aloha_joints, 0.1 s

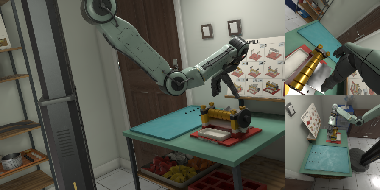R joints -9 31 81 41 -108 -93, 621 208 948, 16 7 -98, -39 92 0, 115, tips 19 -13 148, 27 125 149, 5 125 150, -16 126 146. Torso joints 696. Base. Camera -1 -1158 1300, 16 97 -20, 97 -19 -16
[-0.149, 0.549, 1.409, 0.711, -1.880, -1.626, 1.00, 0.019, -0.013, 0.148, 0.027, 0.125, 0.149, 0.005, 0.125, 0.150, -0.016, 0.126, 0.146, 0.696, 0.000, 0.000, 0.000]

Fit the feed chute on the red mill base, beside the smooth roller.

[-0.177, 0.440, 1.576, 0.722, -1.915, -1.561, 1.00, 0.020, -0.013, 0.148, 0.027, 0.124, 0.149, 0.005, 0.126, 0.150, -0.016, 0.125, 0.146, 0.695, 0.000, 0.000, 0.000]
